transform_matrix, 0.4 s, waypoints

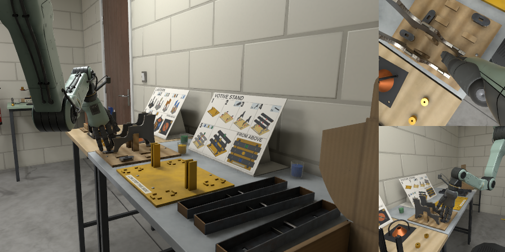R 277 598 107, 7 82 -56, 27 -56 -78, 36, tips 69 124 89, 34 173 115, 6 184 121, -23 173 117. Base. Camera 182 -689 329, 37 91 -18, 93 -38 1
matrix: 0.960 0.273 0.066 0.277 0.102 -0.557 0.824 0.598 0.262 -0.785 -0.562 0.107; gripper: 0.036; thumb: 0.069 0.124 0.089; index: 0.034 0.173 0.115; middle: 0.006 0.184 0.121; ring: -0.023 0.173 0.117
base: 0.000 0.000 0.000

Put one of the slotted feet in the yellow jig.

matrix: 0.962 0.267 0.061 0.248 0.100 -0.551 0.828 0.591 0.255 -0.791 -0.557 0.112; index: 0.035 0.174 0.114; middle: 0.003 0.184 0.122
